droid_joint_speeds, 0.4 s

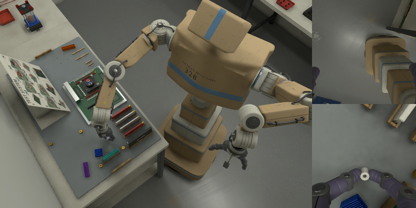R joints 85 19 -122 46 -61 19 23, 498 -327 45, 0 0 -100, -17 99 0, 6, tips 0 -11 146, 0 12 146. L joints 143 28 -124 105 -73 42 -110, 369 255 360, 0 0 -100, 0 -100 0, 126, tips 0 75 146, 0 -74 147. Torso joints 557. Base. Camera 773 171 1388, -39 -25 -88, -53 85 0

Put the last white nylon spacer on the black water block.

[0.31, 0.63, -0.03, 0.83, -0.03, -0.21, -0.10, 1.00, 0.000, 0.000, 0.000, 0.000, 0.000, 0.000, 0.00, 0.00, 0.00, 0.00, 0.00, 0.00, 0.00, 0.00, 0.000, 0.000, 0.000, 0.000, 0.000, 0.000, 0.001, 0.000, 0.000, 0.000]
